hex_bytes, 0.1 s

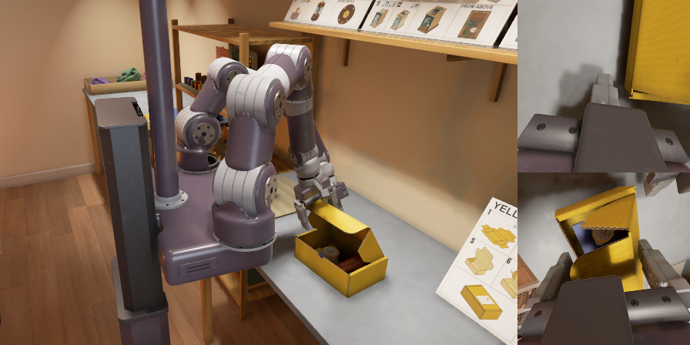R 187 595 1049, 28 95 15, 83 -32 46, 94. L 282 684 1166, 36 87 -33, -85 17 -50, 0. Base. Camera 756, 1 40 92, 100 -2 0

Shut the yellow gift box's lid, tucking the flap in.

7FB7FB7F78008008000007FC80B800800800800FE8800800800
